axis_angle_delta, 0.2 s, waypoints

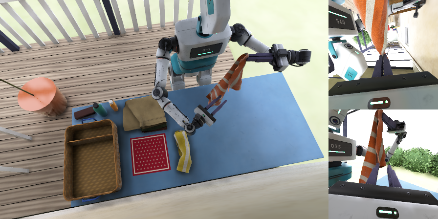R 479 2 321, -48 87 11, 88 48 0, 30. L 384 108 552, -22 -98 0, 98 -22 0, 3. Base. Camera 850 -400 1296, -37 6 -93, 22 98 -3

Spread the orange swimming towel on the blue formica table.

right position: 0.3 -2.1 -0.8; rotation: -0.13 -0.21 -0.97 2.1
left position: -0.4 0.0 -0.8; rotation: -0.30 -0.02 -0.95 0.1; gripper: 0.0
base: 0.0 0.0 0.0
